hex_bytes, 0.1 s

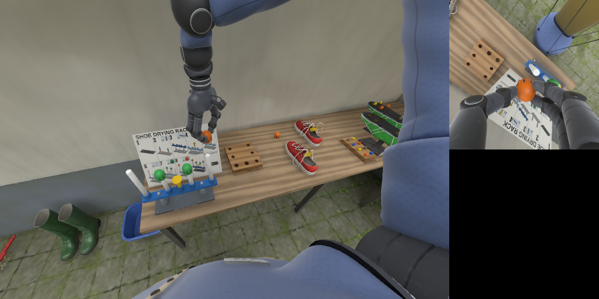R -69 375 429, 0 100 0, -62 0 -78, 23, tips 0 -22 175, 15 24 177, -15 23 177. Base. Head -10 47. Camera 763, 0 74 67, 100 0 0

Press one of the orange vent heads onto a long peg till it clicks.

8238657D98057FE817F21800800800800800800800800800800800800800800
